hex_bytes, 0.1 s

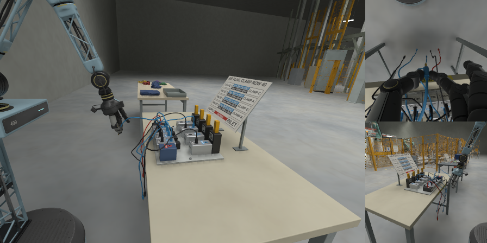R -334 361 876, 23 97 11, -14 -8 99, 6, tips 0 -15 175, 30 95 177, 0 14 178, -30 102 174. Base. Camera 1309, 2 32 95, 100 -5 0

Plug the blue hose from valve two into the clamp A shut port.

7678636B47AA8037AFFFF800800800800800800800800800800800800800800800
